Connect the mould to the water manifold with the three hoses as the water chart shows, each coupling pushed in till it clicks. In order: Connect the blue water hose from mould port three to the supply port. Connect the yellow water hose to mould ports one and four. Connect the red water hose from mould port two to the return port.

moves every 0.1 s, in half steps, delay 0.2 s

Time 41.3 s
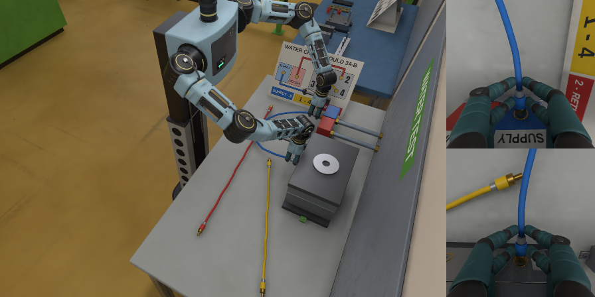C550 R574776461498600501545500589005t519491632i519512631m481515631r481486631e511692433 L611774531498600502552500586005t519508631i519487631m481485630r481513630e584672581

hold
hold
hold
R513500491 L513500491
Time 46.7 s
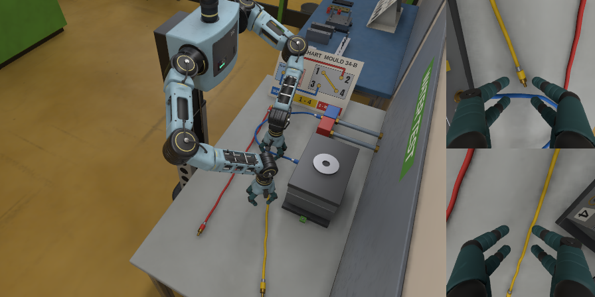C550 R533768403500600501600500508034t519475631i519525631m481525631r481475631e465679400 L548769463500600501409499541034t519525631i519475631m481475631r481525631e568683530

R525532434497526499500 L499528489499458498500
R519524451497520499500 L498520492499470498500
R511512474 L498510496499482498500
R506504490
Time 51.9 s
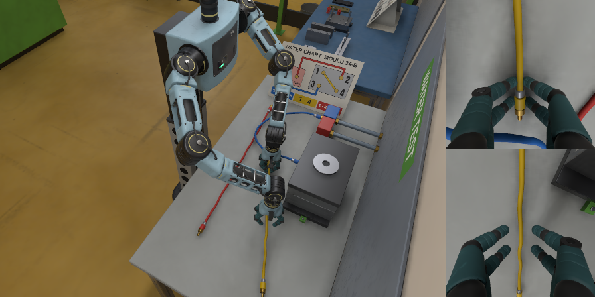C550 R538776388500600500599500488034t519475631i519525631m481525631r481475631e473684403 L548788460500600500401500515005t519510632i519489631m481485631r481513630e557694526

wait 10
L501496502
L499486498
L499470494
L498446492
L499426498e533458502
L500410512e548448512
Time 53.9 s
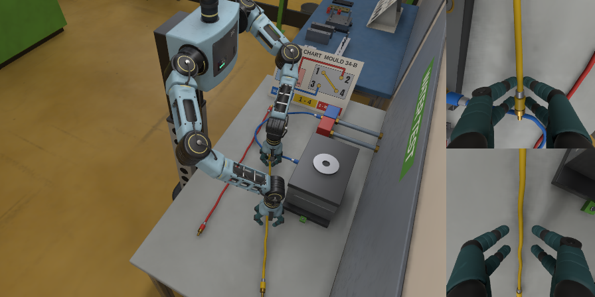C550 R538776388500600500599500488034t519475631i519525631m481525631r481475631e473684402 L548772461501600500401501515005t519509632i519489631m481485631r481513630e568683530

L515482624
L516490628
L514494629e543478599
L514496629e535478602
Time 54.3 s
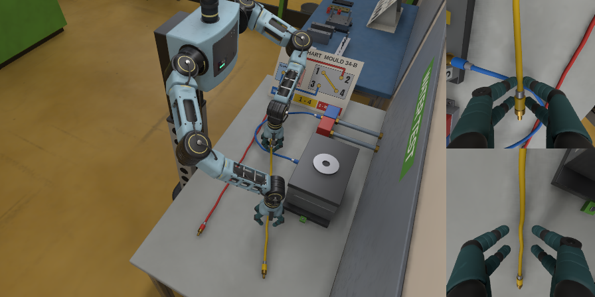C550 R539776388500600500599500488034t519475631i519525631m481525631r481475631e473684402 L550766476501600499401501515005t519509632i519489631m481485631r481513630e576680541

L513496628e529474603
L513496623e521476600
L510496606
L509498582
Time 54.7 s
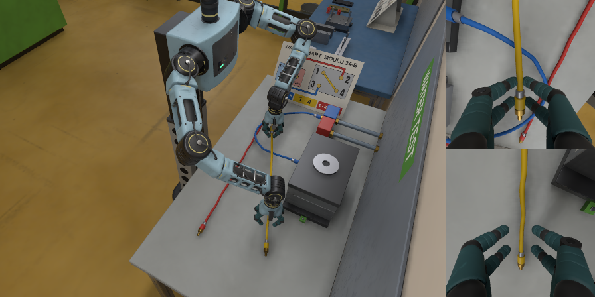C550 R539776388500600500599500488034t519475631i519525631m481525631r481475631e473684402 L552766496500600499401501515005t519509632i519489631m481485631r481513630e583676558

L505500554
L502500529
hold
hold
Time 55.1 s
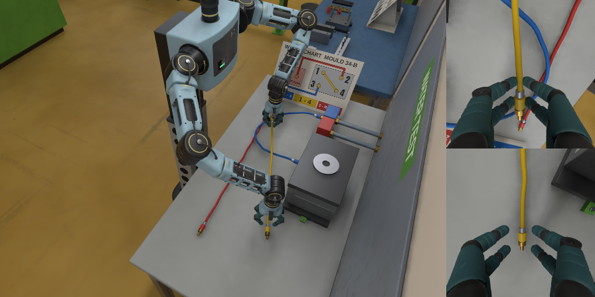C550 R539775388500600500599500488034t519475631i519525631m481525631r481475631e473684403 L554765511500600499401500515005t519509632i519489631m481485631r481513630e584673572

hold
hold
R500506504500502500500
R501516506
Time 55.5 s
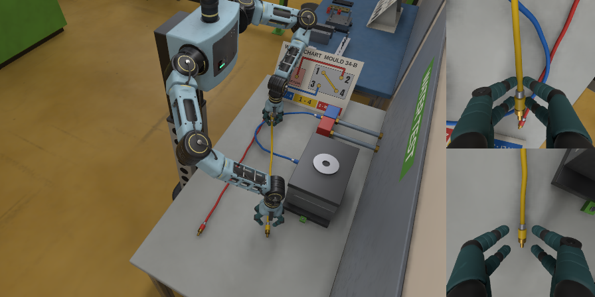C550 R539776388500600500599500488034t519475631i519525631m481525631r481475631e473683403 L554765512500600500401500515005t519509632i519489631m481485631r481513630e584673572

R504530507500504500500
R505540509
R504544507e528518514
R501544506499502498500
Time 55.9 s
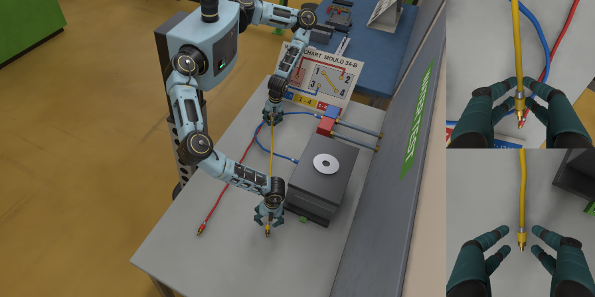C550 R539780389500600501599500486034t519475631i519525631m481525631r481475631e475686404 L554765512500600500401500515005t519509632i519489631m481485631r481513630e584673572

R500536504 L499498503
R499528503
R497518504
hold
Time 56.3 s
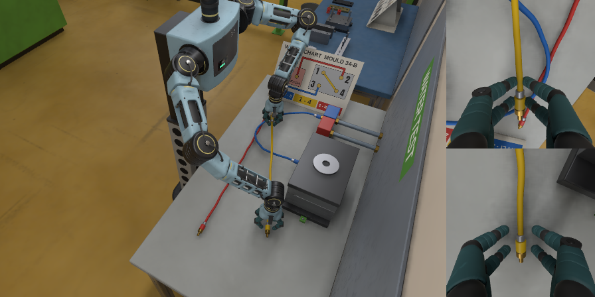C550 R540787389500600501599500485034t519475631i519525631m481525631r481475631e478688406 L554765512500600500401500515005t519509632i519489631m481485631r481513630e584673572

hold
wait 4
Rt500505500i500496500m500495500r500504500
hold
Rt500505500i500496500m500495500r500504500
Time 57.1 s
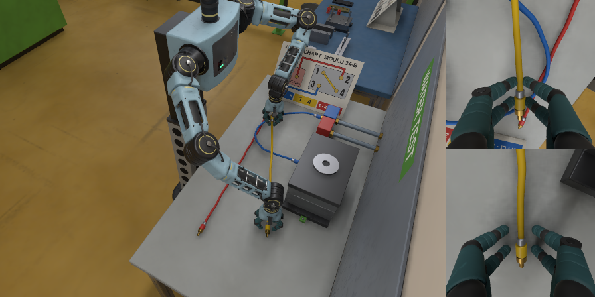C550 R540788390500600500599500485034t519475631i519525631m481525631r481475631e478689406 L554765512500600500401500515005t519509632i519489631m481485631r481513630e584673572

Rt500505500i500496500m500495500r500504500
Rt500505500i500496500m500495500r500504500
Rt500505500i500496500m500495500r500504500
Rt500505500i500496500m500495500r500504500
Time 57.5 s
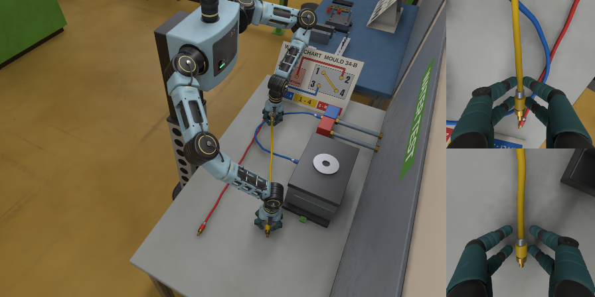C550 R540788390500600500599500485022t519482631i519520631m481519631r481480631e478689406 L554765512500600500401500515005t519509632i519489631m481485631r481513630e584673572

Rt500505500i500496500m500495500r500504500
Rt500505500i500496500m500500499r500499500
R498498501t500505500i500496501m500500499r500499500
Rt500505500i500496501
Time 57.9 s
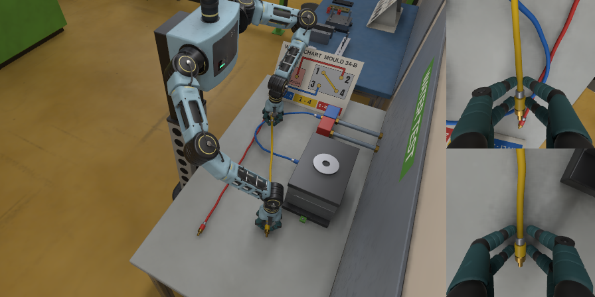C550 R540788390500600500599500485012t519488631i519516631m481516632r481483631e478689406 L554765512500600500401500515005t519509632i519489631m481485631r481513630e584673572

Rt500506500i500495500
Rt500507499i500494500
Rt500509496i500489496m500491497r500510497
Rt500522488i500470483m500472486r500529486
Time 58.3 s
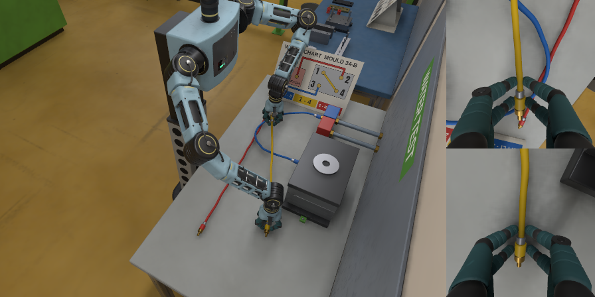C550 R539787390500600500599500485008t519490633i519514632m481516631r481482631e478689406 L554765512500600500401500515005t519509632i519489631m481485631r481513630e584673572

Rt500532478i500457467m500459472r500542472
Rt500535475i500454461m500456466r500544466
hold
Ri500455462
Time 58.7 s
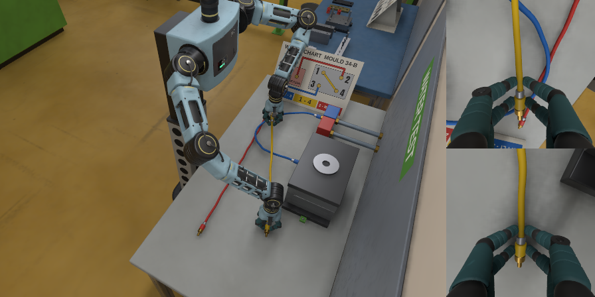C550 R539788389500600500599500485005t519491632i519512631m481514630r481485630e478689406 L554765512500600500401500515005t519509632i519489631m481485631r481513630e584673572

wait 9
R499494503
R500486504
R499468507
R501448511
R501432513
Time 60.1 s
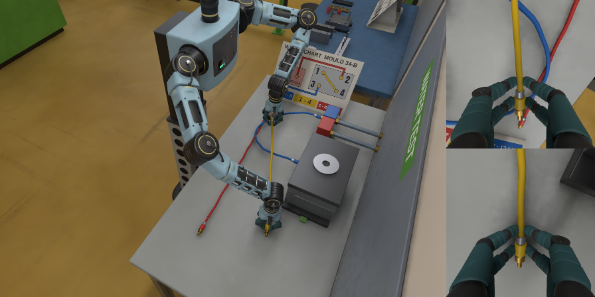C550 R540787390500600500599500485005t519491632i519512631m481514630r481485630e477688406 L554765512500600500401500515005t519509632i519489631m481485631r481513630e584673572

R499424514
R501430513
R500444512
R500462509
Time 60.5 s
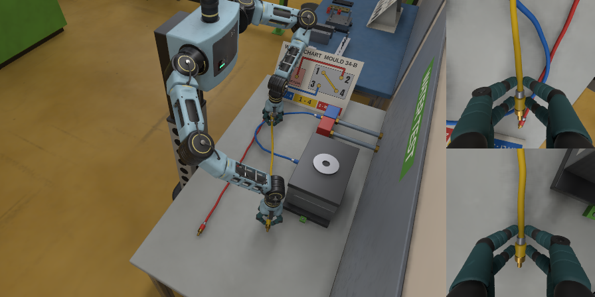C550 R540776391501600500599499485005t519491632i519512631m481514630r481485630e473683402 L554765512500600500401500515005t519509632i519489631m481485631r481513630e584673572

hold
hold
hold
hold
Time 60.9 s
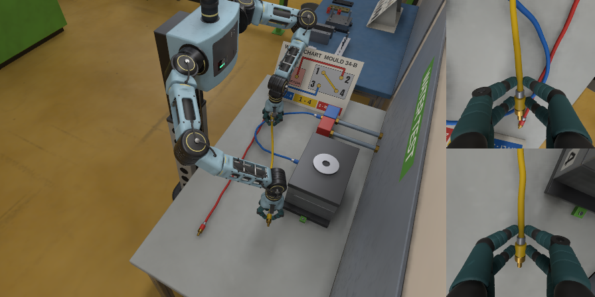C550 R540771392501600500599499485005t519491632i519512631m481514630r481485630e471681401 L554765512500600500401500515005t519509632i519489631m481485631r481513630e584673572

R497496504500494500500 L500496500500508500500
R495494507500488500500 L503492496500516500500
R490492510500480500500 L507486492500530500500
R487490514501472502500 L509482488498540501500
R484488516501468502500 L512478484498548501500
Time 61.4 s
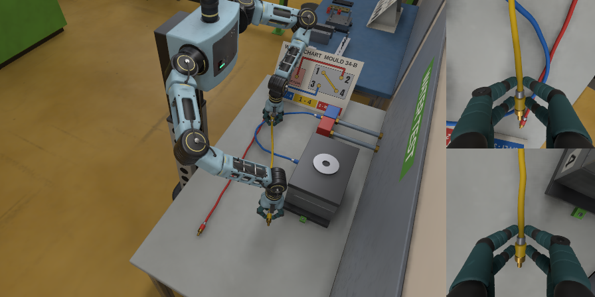C550 R540770393500600500599500489005t519491632i519512631m481514630r481485630e471681401 L555765511500600500402500520005t519509632i519489631m481485631r481513630e585672571

R485488518501466502500 L512476484498550501500e505470484
R485488518500466500500 L514476483498550501500e505470484
R483488519502464499500 L514476483500550500500
R484488520503464501500 L514476483500550500500
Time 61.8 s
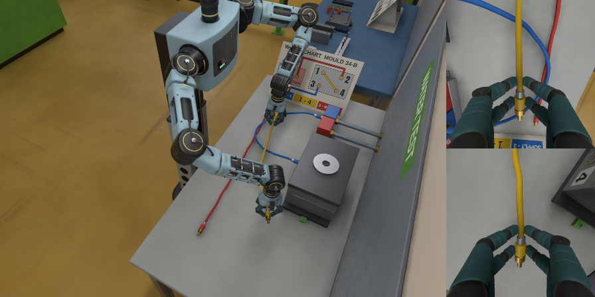C550 R538769395500600501600500504005t519491632i519512631m481514630r481485630e469680401 L556762509499600500409500542005t519509632i519489631m481485631r481513630e585670570

R483488519503464501500 L512476484500552500500
R486488519501466502500 L512476484498552501500
R486488519501466502500 L512476484498550501500
R487488523501466502500 L513476482499550503500
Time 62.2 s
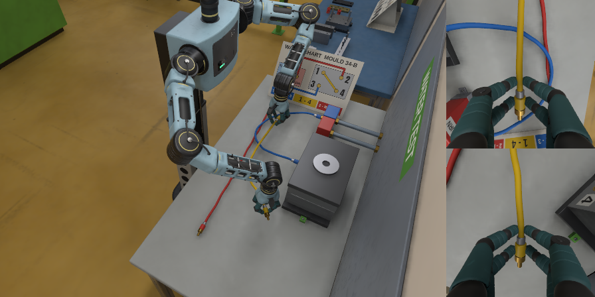C550 R535767398499600501596500527005t519491632i519512631m481514630r481485630e466678400 L559757506499600500427499569005t519509632i519489631m481485631r481513630e586665567

R488488525500466500500e498488496 L512476480500550500500
R491490530502464499500 L511478478500550500500
R495490532502464499500 L509476475498550501500
R499490539503466501500 L508476468498550501500
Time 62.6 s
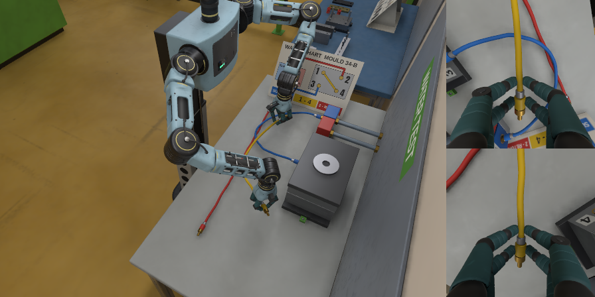C550 R533765401499600501590501543005t519491632i519512631m481514630r481485630e464677399 L561754503498600500447499585005t519509632i519489631m481485631r481513630e586663566

R503490546501466502500 L506478465498552501500e498486471
R508492557501466502500 L503480460500552500500e496484459
R515492565500466500500 L503480455500552500500
R520494569500466500500 L499480448498550501500
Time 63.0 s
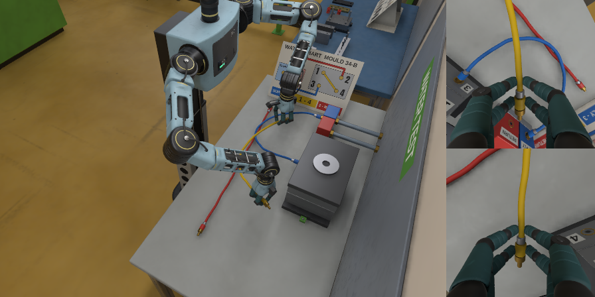C550 R533764406498600502580500560005t519491632i519512631m481514630r481485630e464676399 L562751498498600500473499596005t519509632i519489631m481485631r481513630e586661562

R522498573500468500500 L497484445498550501500t499466476
R523504576503468501500 L494490439498550501500
R524510581503468501500 L490498437498550501500
R525516582503468501500 L487506430498550501500
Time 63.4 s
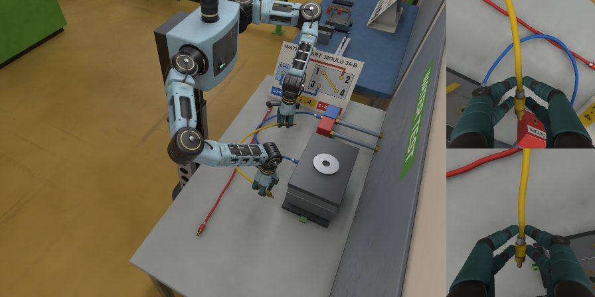C550 R536763418498600502565500576005t519491632i519512631m481514630r481485630e470678400 L563748488498600501506499600005t519509632i519489631m481485631r481513630e584660553

R527522583500468500500 L485514426498550501500
R531534574500472500500 L489526426498546501500
R535546560500476500500 L497538433497540499500
R532546537502484499500 L505542451497528499500
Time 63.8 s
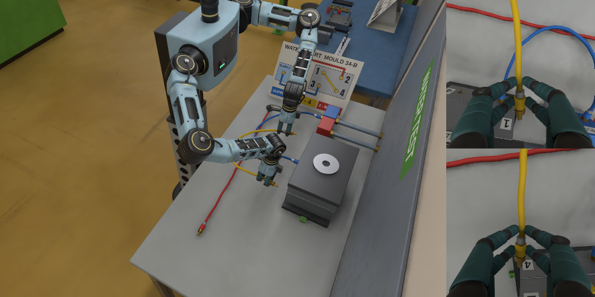C550 R540767431497600502550500586005t519491632i519512631m481514630r481485630e478683403 L561749476497600502534499594005t519509632i519489631m481485631r481513630e580663542

R525540516 L511540471
R514524504
R505512502 L506512499
Le499500498
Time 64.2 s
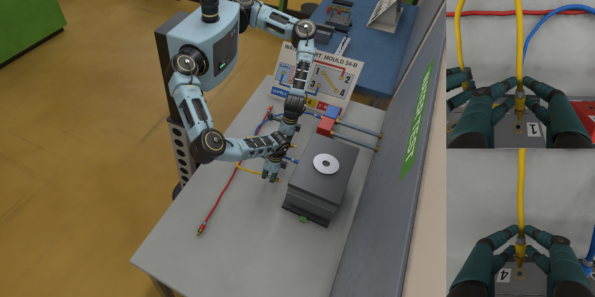C550 R546774437496600502543499590005t519491632i519512631m481514630r481485630e484687407 L562756468497600502548500588005t519509632i519489631m481485631r481513630e576669536

L500500504
L499500503
hold
hold
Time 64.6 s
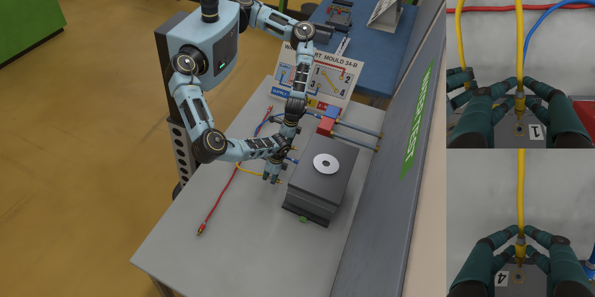C550 R546775437497600502543499591005t519491632i519512631m481514630r481485630e484687408 L562757468497600501548500588005t519509632i519489631m481485631r481513630e576669536

hold
R504498500497500499500 L504498500
R511498494 L511498496
R519498489 L520498491
R525498487498500496500e518494504 L526498486
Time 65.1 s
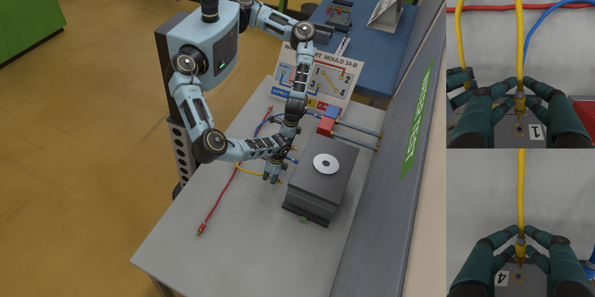C550 R547775436497600502543500591005t519491632i519512631m481514630r481485630e485687408 L563757467498600501548500588005t519509632i519489631m481485631r481513630e576669535

R526498488 L526498486
R522498490498500496500 L521498488
R517500493 L517500493
R511502496 L511502496
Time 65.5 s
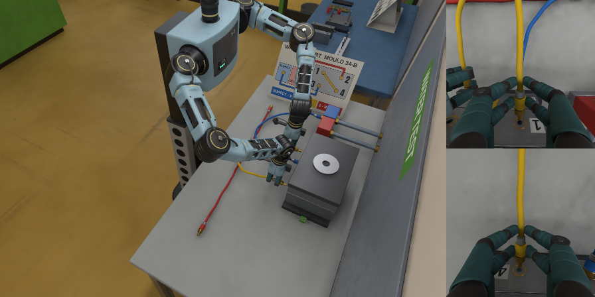C550 R550775434498600501542500591005t519491632i519512631m481514630r481485630e487687408 L567757465497600502548500588005t519509632i519489631m481485631r481513630e576670534

R510504497 L511504496
R510504497 L510506497
R511502496 L511504496
R513500495 L511502496
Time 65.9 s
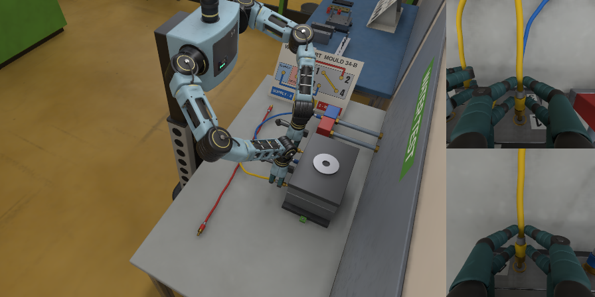C550 R553776433499600501543500590005t519491632i519512631m481514630r481485630e488687409 L569757464497600501548500588005t519509632i519489631m481485631r481513630e575671533

R510498497 L510500497
hold
hold
L504500500500498500500
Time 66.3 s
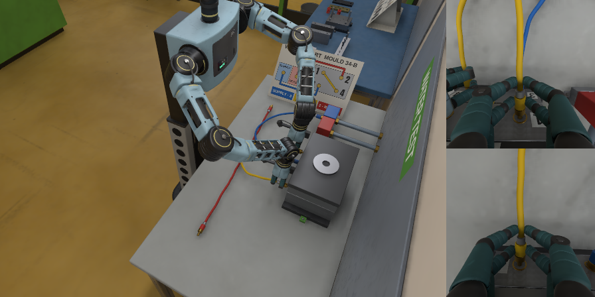C550 R554776432499600501543500590005t519491632i519512631m481514630r481485630e490687410 L571758463497600501548500588005t519509632i519489631m481485630r481513630e574672533

hold
hold
R508498498 L511498499
R513496495 L516498496
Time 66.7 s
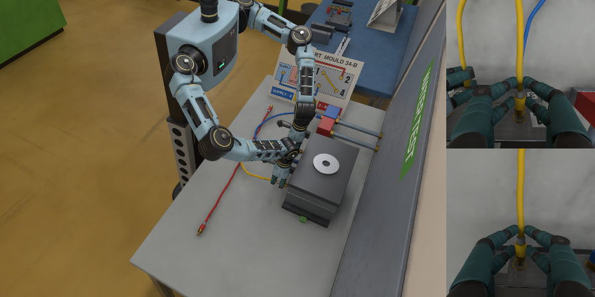C550 R554776432498600501543500590005t519491632i519512631m481514630r481485630e490687410 L571758463497600502548500588005t519509632i519489631m481485630r481513630e574672532

R520496491 L521498493
R526496488 L524500489e491500487
R526498488 L526500488
R527498487 L530500488
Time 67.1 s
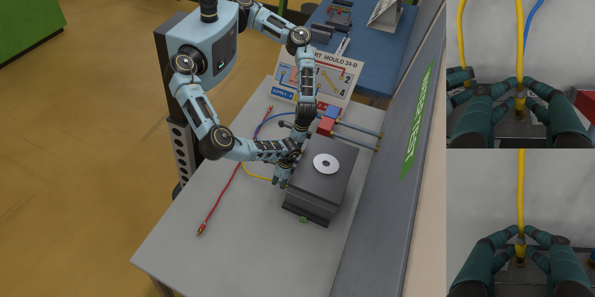C550 R556776431498600501543500590005t519491632i519512631m481514630r481485630e492688411 L572758462497600502548500588005t519509632i519489631m481485630r481513630e573673531

R527498487 L530500488
hold
hold
hold
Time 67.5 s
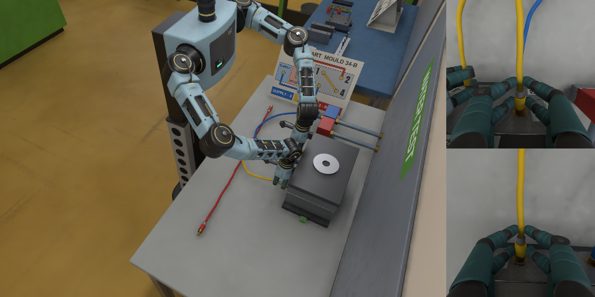C550 R557776430498600501543500591005t519491632i519512631m481514630r481485630e493688412 L573757461497600502548500588005t519509632i519489631m481485630r481513630e572673530

L521500493
R513498495 L515500494
R508498498 L510500497
R503498501 L506500499
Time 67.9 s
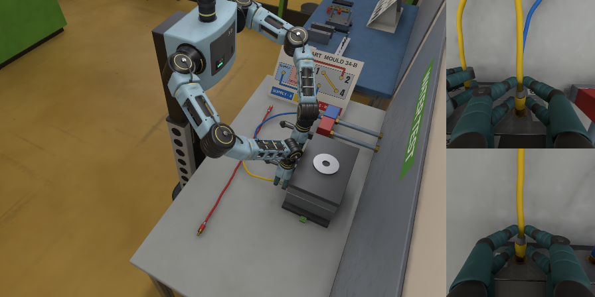C550 R557776430498600501543500590005t519491632i519512631m481514630r481485630e493688412 L573757462497600502548500588005t519509632i519489631m481485630r481513630e572673530

R499498503 L502500504
R497498504 L500500504
R496498505 L498500505
hold
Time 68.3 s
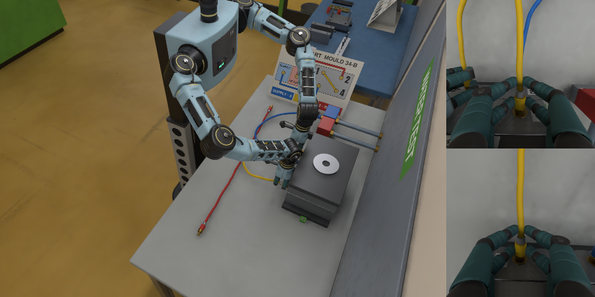C550 R557776431498600501543500590005t519491632i519512631m481514630r481485630e492688411 L573758462497600502548500588005t519509632i519489631m481485631r481513630e573672531

hold
hold
R499498503t499534476i500455463m500458467r500543467 L501500502t499467476i500545462m500543467r500458467
Rt499524484i500465476m500467479r500534479 Lt499476484i500535475m500534478r500467478
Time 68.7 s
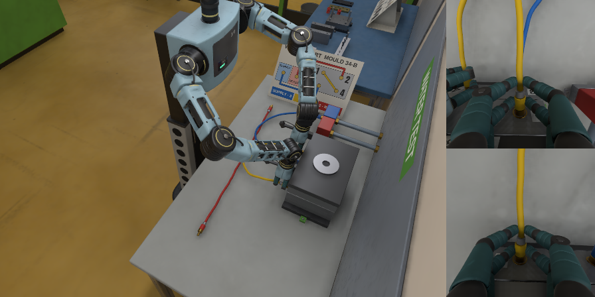C550 R557776431499600501543500590005t519491632i519512631m481514630r481485630e491688411 L573758462497600501548500588005t519509632i519489631m481485631r481513630e574672532

Rt499503495i500490493m500490494r500511494 L503500501t499498495i500510493m500511494r500490495
R499498503t499487499i500510499m500509500r500492500 Lt499513499i500489499m500492500r500509500
Rt499484500i500514501m500512501r500490501 Lt499516500i500485500m500489501r500512501
Rt500484501i500515501m500513502r500489501 Lt500516501i500483501m500489501r500513501
Rt500494500i500508501m500507501r500493501 Lt500506501i500491501m500493501r500507501
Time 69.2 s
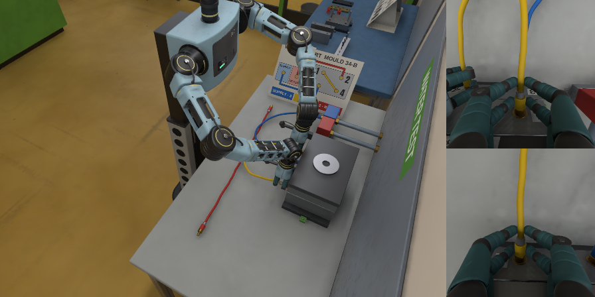C550 R557776431499600501543500590015t518484630i519515630m481517630r481482630e491688411 L574758462498600501548500588014t518516630i519486630m481482630r481517630e573672531

Rm500502500r500498500 L497498504i500498500m500498500r500502500
Ri500499500 Lt500498500i500501500
Ri500499500r500501500 Lm500501500r500499500
R498492501 L497492504
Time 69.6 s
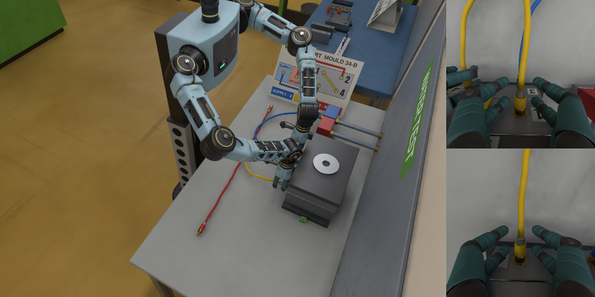C550 R557776431499600501543500590036t518474631i519526631m481526631r481474631e491688411 L574758461497600502547500588036t518526631i519474631m481474631r481526631e573672531

R496480502 L497480504
R491458500500504500500 L494460510500498500500
R479434500500508500500 L489438522500494500500
R460430490500518500500 L484436545500482500500e533452543
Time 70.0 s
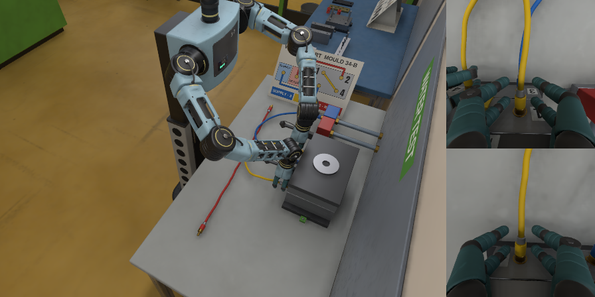C550 R557775430499600501543500590034t518474631i519525631m481525631r481475631e491687410 L574757461497600501547500588034t518525631i519475631m481475631r481525631e573671532

R440446478500530500500 L478456569500470500500e537452559
R424468469500542500500 L474484590500460500500e537468567
R415486462500548500500 L474504599502454499500e532480571
R413494459500550500500 L474514603503452501500e529488578
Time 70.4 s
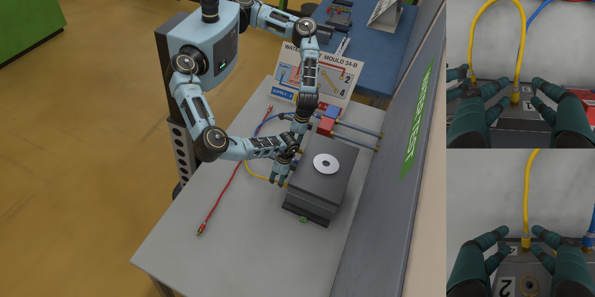C550 R550765428500600501552500585034t518474631i519525631m481525631r481475631e481682404 L571748468498600500538500593034t518525631i519475631m481475631r481525631e580663541

R413498459501550502500 L474518603503450501500e523494572
R413500459499548503500 L475520605501450502500e521492575
R413500459499548503500 L475522605501450502500e516498575
R413500459498548501500 L477522604503452501500e513500573
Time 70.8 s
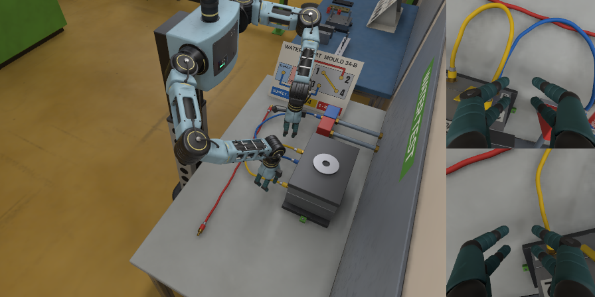C550 R538764422500600501572499570034t518474631i519525631m481525631r481475631e470679401 L568749482498600500515500599034t518525631i519475631m481475631r481525631e583661550

R412500460500550500500 L478522601503452501500
R413502459500550500500 L478524601502452499500
R413500459501550502500 L479524598502450499500
R413500459501550502500 L479526598502450499500
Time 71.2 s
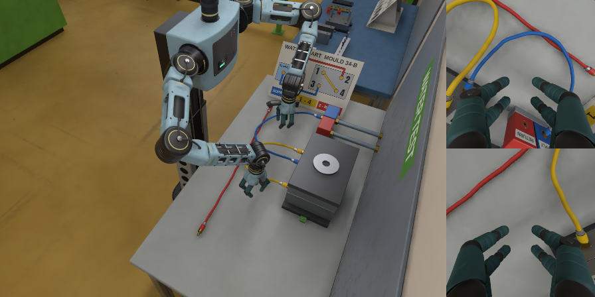C550 R524764415500600500588500547034t518474631i519525631m481525631r481475631e457675399 L564753499498600500487500599034t518525631i519475631m481475631r481525631e586661563

R413502459501550502500 L481528599502452499500
R413506459498550501500 L481530599500452500500e486528595
R417510461498548501500 L483532598500452500500e477538599
R420514462498548501500 L485536597502452499500e468546604
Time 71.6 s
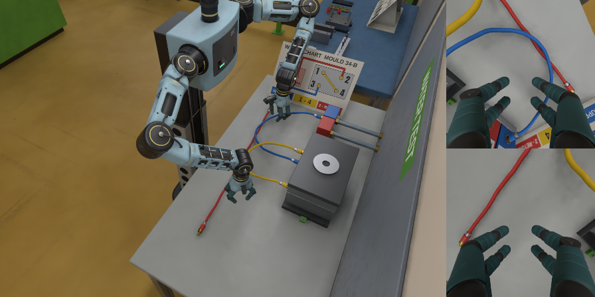C550 R510764408500600501598500520034t518474631i519525631m481525631r481475631e444670400 L561757515499600500460500592034t518525631i519475631m481475631r481525631e586663576

R422520463500548500500 L487538596502452499500e460542602
R422526463500550500500 L490542594502452499500e452540599
R425530463500550500500 L492546593502452499500e450530591
R426534465500550500500 L492550593502452499500
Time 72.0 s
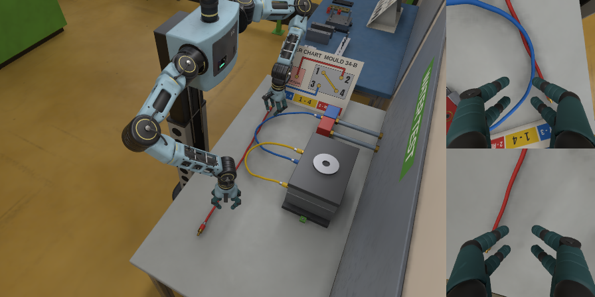C550 R497767401500600501600500493034t518474631i519525631m481525631r481475631e436665402 L558763530499600500437500578034t518525631i519475631m481475631r481525631e581669593

R428534464498548501500 L493550591501452497500
R435532469498542501500 L494544581501456497500e453510564
R450524475498534501500 L494534565499466498500
R466516484500522500500 L496522543500478500500
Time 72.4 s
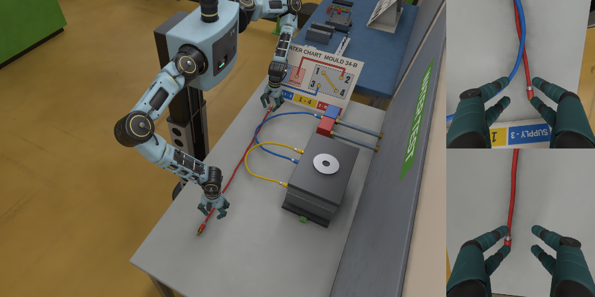C550 R485772395500600501594500465034t518474631i519525631m481525631r481475631e432663404 L557771545499600500418500557034t518525631i519475631m481475631r481525631e573673607

L497510524
L499504510
hold
hold
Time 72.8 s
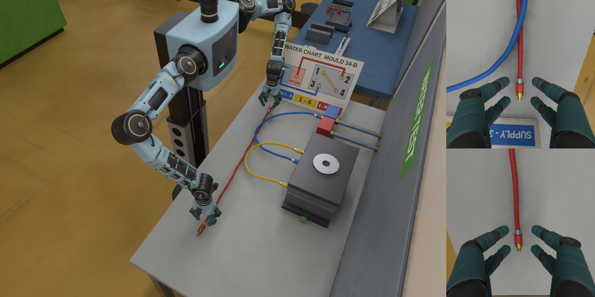C550 R478776391500600501587500451034t518474631i519525631m481525631r481475631e430662404 L557775554500600500410500544034t518525631i519475631m481475631r481525631e568674614

hold
hold
R496506502 L498508501
R494516501500496500500 L499518498
R488530500500494500500 L501534497500502500500
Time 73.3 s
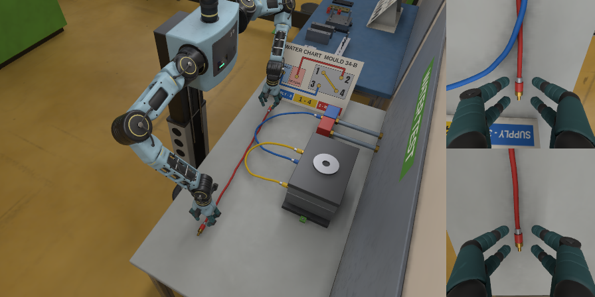C550 R478776391500600501587500451034t518474631i519525631m481525631r481475631e430662404 L557775554500600500410500543034t518525631i519475631m481475631r481525631e568674614

R486540499500492500500 L502544495
R488544500 L498548496
R491544500497496499500 L499544498500502500500
R495538503 L498538501
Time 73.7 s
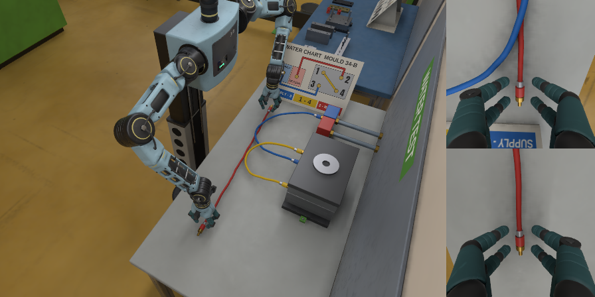C550 R476782391500600501589500454034t518474631i519525631m481525631r481475631e433665403 L557782553500600500410500544034t518525631i519475631m481475631r481525631e570678610

R497530504 L499530503
R498516501500498500500
hold
L498502501
